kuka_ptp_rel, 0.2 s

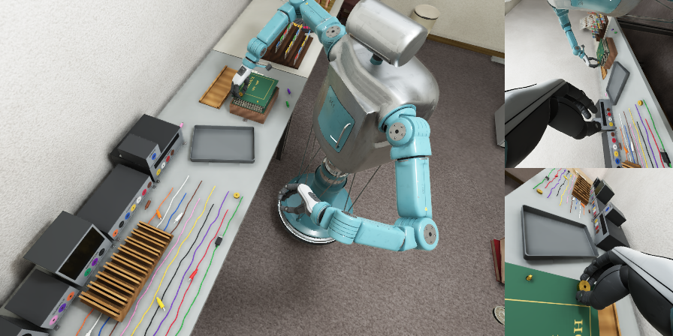R joints 67 92 -87 120 68 -31 14, 397 -384 128, -1 0 -100, 92 39 -1, 17, tips 15 29 124, 24 61 125, 7 61 126. L joints 27 60 -1 107 114 -73 -94, 468 293 301, 60 -33 -73, 25 94 -21, 15, tips 15 -32 125, 24 -62 125, 6 -62 126. Torso joints 326. Base. Camera 730 643 1110, -22 -51 -83, -95 31 5

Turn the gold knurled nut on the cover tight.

R: PTP_REL {A1 -0.45, A2 -0.61, A3 -0.59, A4 4.82, A5 -19.63, A6 -7.42, A7 30.21}
R: GRIP(2.5)
